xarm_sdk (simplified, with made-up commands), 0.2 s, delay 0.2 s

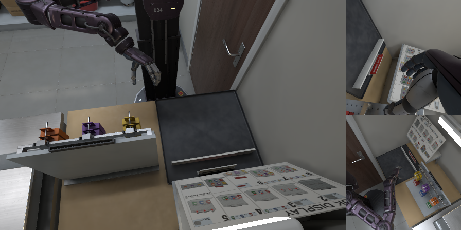R 469 -137 1220, 60 -8 -80, 26 96 10, 63, tips 13 1 105, 18 77 105, 3 77 106, -11 77 102, -23 78 91. Base. Camera 887 -150 1768, -44 13 -89, 21 98 4
arm.set_servo_cartesian([468.8, -137.0, 1219.7, 172.9, 36.3, 160.5])
arm.set_gripper_position(663)
arm.move_thumb(12.7, 1.4, 104.9)
arm.move_index(17.7, 76.5, 105.4)
arm.move_middle(3.3, 77.3, 105.8)
arm.move_ring(-10.5, 77.2, 102.0)
arm.move_little(-23.4, 78.0, 90.6)
base.move(0.0, 0.0, 0.0)

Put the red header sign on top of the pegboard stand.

arm.set_servo_cartesian([468.7, -137.2, 1219.7, 172.9, 36.3, 160.6])
arm.set_gripper_position(850)
arm.move_thumb(12.6, -10.0, 102.9)
arm.move_index(19.9, 89.5, 104.2)
arm.move_middle(5.2, 88.9, 104.8)
arm.move_ring(-8.4, 33.7, 62.0)
arm.move_little(-17.7, 32.2, 64.9)
base.move(0.2, 0.1, 0.0)
